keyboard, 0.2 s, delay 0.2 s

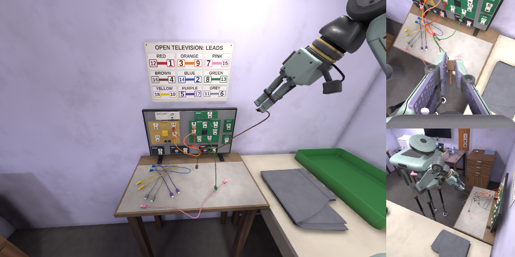R 220 111 385, -37 83 42, 87 15 46, 13. Base. Head -3 27. Camera 567, 0 45 89, 100 0 0

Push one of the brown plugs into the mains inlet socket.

> r1 x13
